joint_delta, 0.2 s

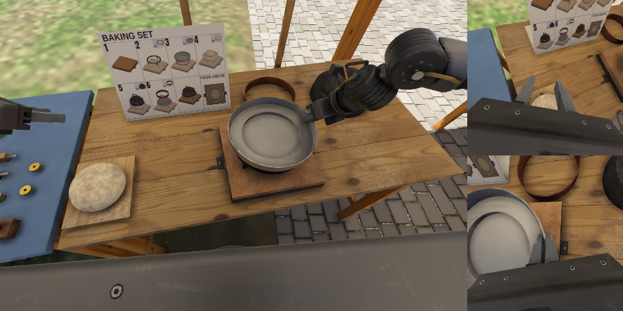R joints 86 55 -88 123 -65 -20 -47, 529 -264 143, 43 26 -87, 36 -93 -10, 4. L joints 85 83 -71 126 -64 -5 -72, 491 414 245, 58 -27 -77, -43 -90 0, 40. Torso joints 683. Base. Camera 119 -5 605, 53 -4 -85, -7 -100 0

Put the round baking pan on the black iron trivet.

R480502498490519494482496
